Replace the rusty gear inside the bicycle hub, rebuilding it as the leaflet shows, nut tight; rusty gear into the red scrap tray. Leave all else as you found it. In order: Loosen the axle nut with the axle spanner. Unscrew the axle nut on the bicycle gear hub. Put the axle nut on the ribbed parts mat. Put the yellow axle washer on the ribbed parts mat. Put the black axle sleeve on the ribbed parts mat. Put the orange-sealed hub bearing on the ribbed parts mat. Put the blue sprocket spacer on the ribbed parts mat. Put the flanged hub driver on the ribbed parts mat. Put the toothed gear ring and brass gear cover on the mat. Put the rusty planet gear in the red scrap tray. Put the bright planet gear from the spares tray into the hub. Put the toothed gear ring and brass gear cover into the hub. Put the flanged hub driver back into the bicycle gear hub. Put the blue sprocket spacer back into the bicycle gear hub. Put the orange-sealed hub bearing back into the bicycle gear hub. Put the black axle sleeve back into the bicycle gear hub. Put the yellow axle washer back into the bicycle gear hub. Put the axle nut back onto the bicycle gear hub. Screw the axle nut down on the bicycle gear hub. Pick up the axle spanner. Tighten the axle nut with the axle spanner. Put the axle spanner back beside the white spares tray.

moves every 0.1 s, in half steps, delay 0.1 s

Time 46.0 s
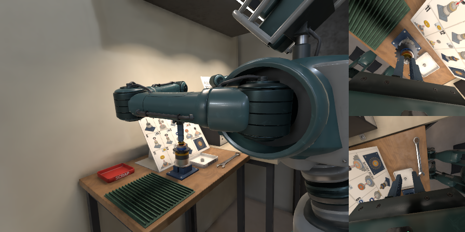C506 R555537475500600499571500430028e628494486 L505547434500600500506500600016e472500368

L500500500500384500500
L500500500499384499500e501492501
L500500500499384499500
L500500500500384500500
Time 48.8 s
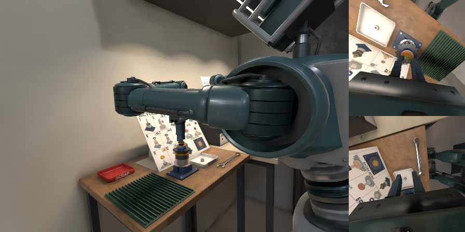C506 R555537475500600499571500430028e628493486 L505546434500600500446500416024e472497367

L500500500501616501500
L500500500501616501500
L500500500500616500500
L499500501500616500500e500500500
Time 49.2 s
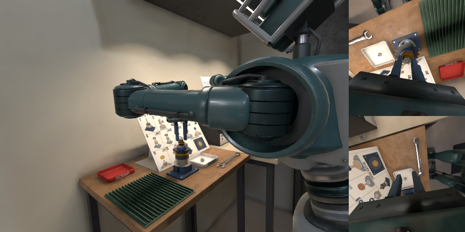C506 R555537475500600499571500430028e628493486 L505547434500600500401500486024e472498367

L500500500500616500500
L500500500500616500500
L500500500501616501500
L500500500501616501500
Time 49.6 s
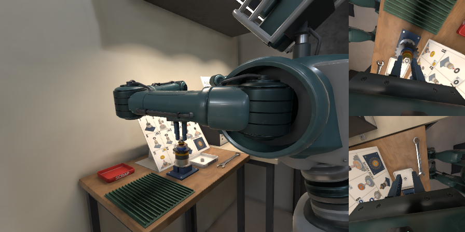C506 R555537475500600499571500430028e628493486 L505546434500600500425500566024e472499367

L500500500500616500500e500500500
L500500500500616500500
L500500500501616501500
L500500500501616501500
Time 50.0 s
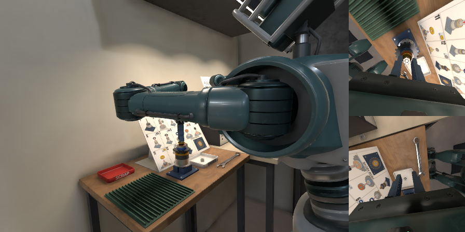C506 R555537475500600499571500430028e628493486 L505546434500600500501500600024e472500368

L500500500500614500500e500500500
L500500500500616500500
L500500500501618501500
L500502500501616501500
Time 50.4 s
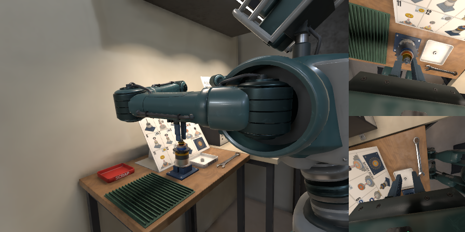C506 R555537475500600499571500430028e628493486 L505546434500600500576500565024e472501368

L500500500500608500500e500500500
L500500500500578500500
L500500500500542500484
L500500500500518500500
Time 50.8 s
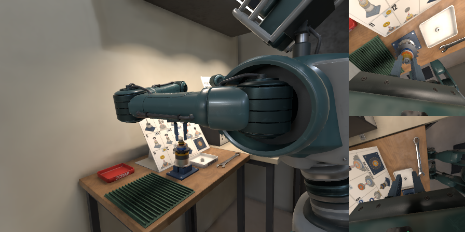C506 R555537475500600499571500430028e628493486 L505547434500600500600500504024e472501368

hold
hold
hold
hold
L500498500500452500500
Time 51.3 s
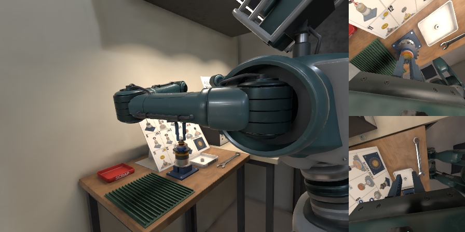C506 R555537475500600499571500430028e628493486 L505547434500600500600500499016e472501368

L500498500500404500500e501492501
L500498500500386500500
L500498500500384500500
L500498500500384500500
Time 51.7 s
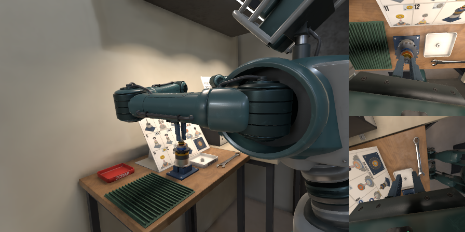C506 R555537475500600499571500430028e628494486 L505547434500600500580500560016e472501368

L500498500499384499500e500496500
L500498500499384499500
L500498500500384500500
L500498500500384500500e501490501
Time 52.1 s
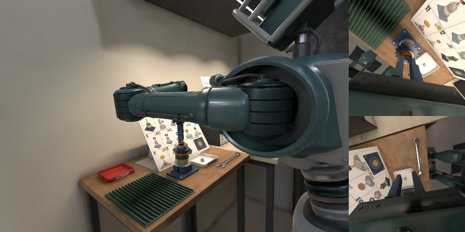C506 R555537475500600500571500430028e628493486 L505547434500600500506500600016e472500368

L500498500500384500500
L501498501500384500500
L501498501500384500500
L501498501500384500500e501494501
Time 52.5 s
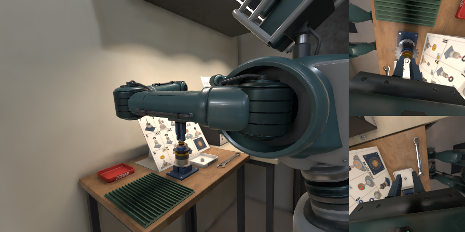C506 R555537475500600499571500430028e628493486 L505546434500600500428500570016e472499368

L500498500499384499500
L500498500501384499500
L501498501500384500500e499492496
L501498501500384500500
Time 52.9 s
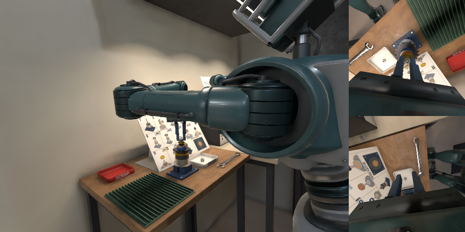C506 R555537475500600499571500430028e628494486 L505546434500600500400500492016e472499367

L501498501500384500500
L501498501501384499500e499490496
L500498500501382499500
L500498500499382499500
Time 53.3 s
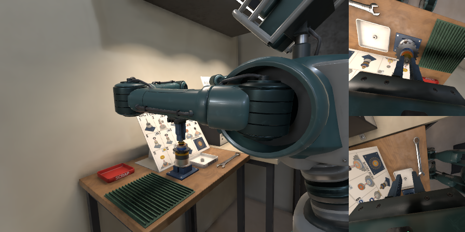C506 R555537475500600499571500430028e628493486 L505546434500600500441500419016e472497367

L500498500499384499500
L501498501500384500500
L501498501500390500500e500488497
L500496500500416500500
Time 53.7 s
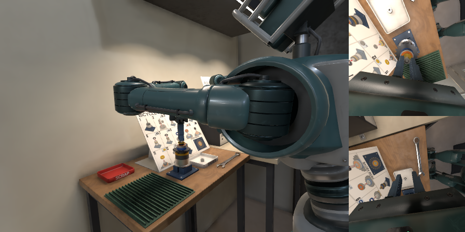C506 R555537475500600499571500430028e628493486 L505546434500600500523500403016e472496367

L500494500500448500500
L500496500500476500500
L500498500500492500500
hold
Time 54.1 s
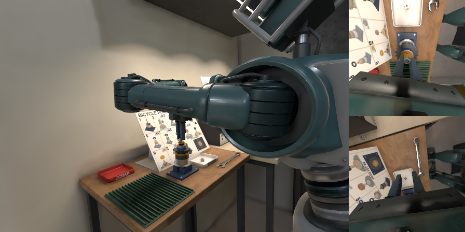C506 R555537475500600499571500430028e628493486 L505545434500600500554500416016e472494367

hold
L500490500
L500478494500502500500
L500476477500512500500
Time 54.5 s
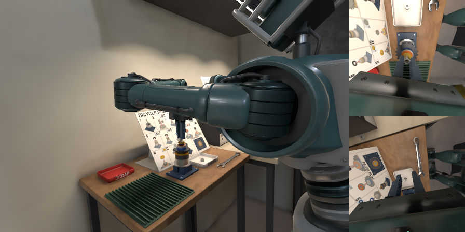C506 R555537475500600499571500430028e628493486 L505544434500600500554500416016e472494367

L499482456500524500500
L496506431500530500500
L497530411500530500500
L497550405500530500500
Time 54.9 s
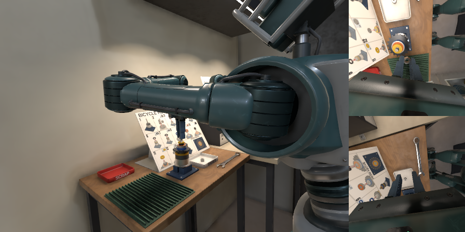C506 R555537475500600499571500430028e628493486 L505543423500600501538501408016e469493360

L497558408497530500500
L498566415497530500500e478528426
L498572421500528500500
L498580429500528500500
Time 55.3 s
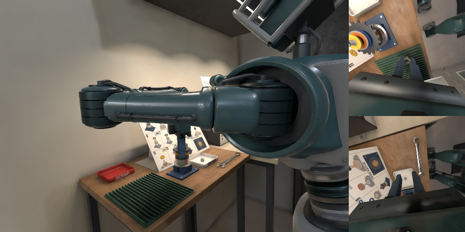C506 R555537475500600499571500430028e628493486 L505556403500600500517500401016e463500343

L496584439499530501500
L498580458499530501500
L500570477500526500500
L500552492500516500500
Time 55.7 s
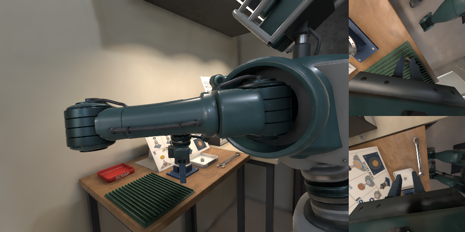C506 R555537475500600499571500430028e628493486 L504573392500600500495500400016e461508332

L499538499
L499522501
L500510500500500500510
L500502500500500500509
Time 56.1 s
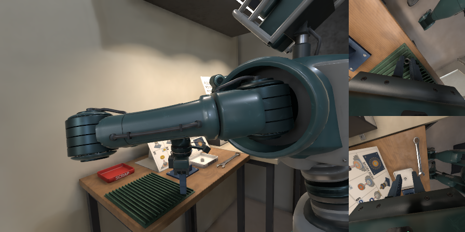C506 R555537475500600499571500430028e628493486 L504580391500600500490500400016e462513331

hold
hold
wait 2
L500484500
L501466501500502500519
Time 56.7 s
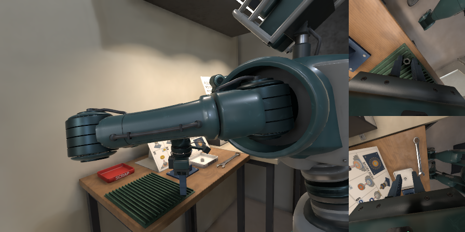C506 R555537475500600499571500430028e628493486 L504580391500600500490500400025e462513331

L501450507500512500500e497466506
L501438516500524500500
L500426534500528500500
L501418552499530499500
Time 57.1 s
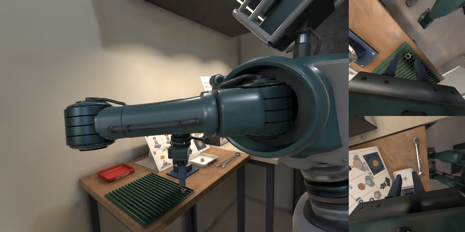C506 R555537475500600500571500430028e628493486 L505570393500600500481500402044e461507332

L502422565499530499500
L503428575500530500500
L503436581500530500500
L503442586500530500500
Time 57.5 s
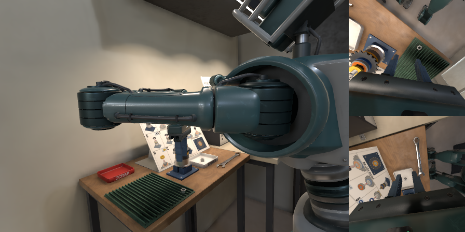C506 R555537475500600500571500430028e628493486 L505554406500600500460500408044e463499344

L503448592500528500500
L503458592500528500500
L502482579503530500500
L501506561503528500500e524498544
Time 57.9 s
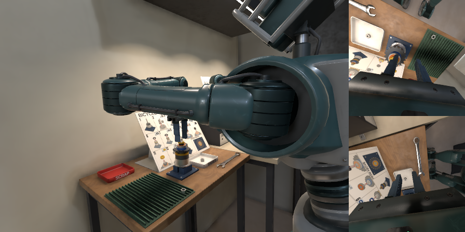C506 R555537475500600500571500430028e628493486 L505542426500600499441499419044e469494361

L500530534501516501500
L498542513501506501500
L499534501
L499516499
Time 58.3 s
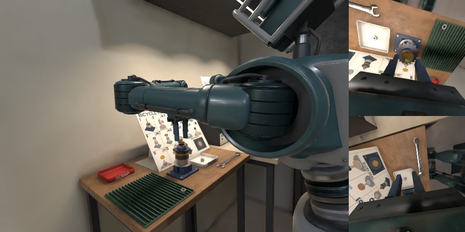C506 R555537475500600499571500430028e628493486 L505547434500600500431500428044e472496367

hold
L500502500
hold
L500500500500500500471
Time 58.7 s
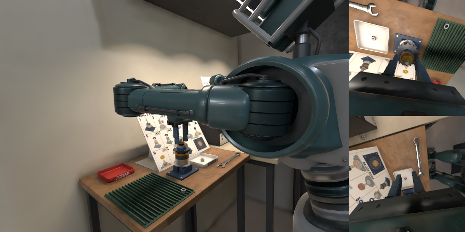C506 R555537475500600499571500430028e628493486 L505549434500600500431500428044e472497367

hold
hold
hold
hold
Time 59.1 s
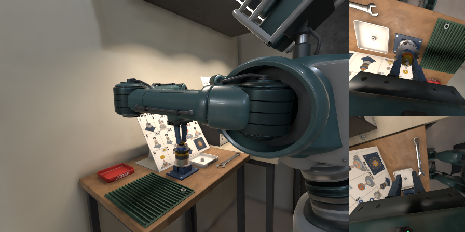C506 R555537475500600499571500430028e628493486 L505549434500600500431500428027e472497367

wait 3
L500488500
L500476500
L500470500
L500472497
